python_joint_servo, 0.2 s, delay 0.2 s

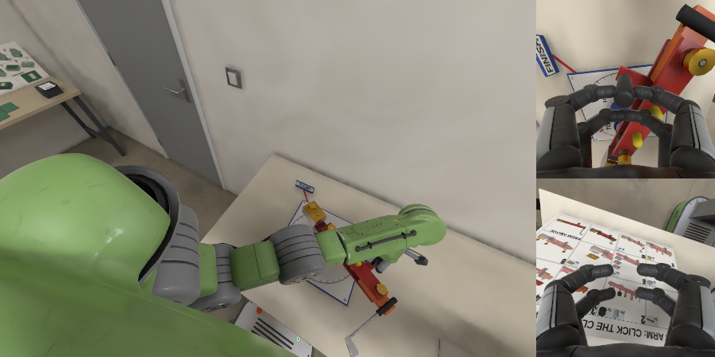R joints 73 -2 86 21 131 133 -50, 215 -649 242, 0 0 -100, -30 95 0, 28, tips 18 -22 130, 18 22 130, -18 22 130, -18 -22 130. L joints -45 13 69 11 38 -114 74, 442 -169 170, -1 1 -100, -99 14 1, 17, tips 18 14 130, 18 -19 130, -18 -5 129, -18 5 129. Torso joints 812. Base. Camera 95 34 851, 52 31 -79, 51 -86 0
right.servo_j([1.281, -0.034, 1.508, 0.363, 2.285, 2.324, -0.870])
right.gripper.move(0.028)
right.move_thumb(0.018, -0.022, 0.130)
right.move_index(0.018, 0.022, 0.130)
right.move_middle(-0.018, 0.022, 0.130)
right.move_ring(-0.018, -0.022, 0.130)
left.servo_j([-0.789, 0.222, 1.197, 0.198, 0.656, -1.987, 1.299])
left.gripper.move(0.017)
left.move_thumb(0.018, 0.014, 0.130)
left.move_index(0.018, -0.019, 0.130)
left.move_middle(-0.018, -0.005, 0.129)
left.move_ring(-0.018, 0.005, 0.129)
torso.move(0.812)
base.move(0.000, 0.000, 0.000)

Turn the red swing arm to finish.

right.servo_j([1.281, -0.035, 1.510, 0.363, 2.284, 2.326, -0.871])
right.move_index(0.018, 0.023, 0.131)
right.move_middle(-0.018, 0.022, 0.131)
right.move_ring(-0.018, -0.022, 0.131)
left.servo_j([-0.725, 0.429, 1.018, 0.119, 0.611, -1.902, 1.501])
left.gripper.move(0.002)
left.move_thumb(0.018, -0.001, 0.121)
left.move_index(0.018, 0.003, 0.116)
left.move_middle(-0.018, 0.015, 0.114)
left.move_ring(-0.018, -0.015, 0.114)
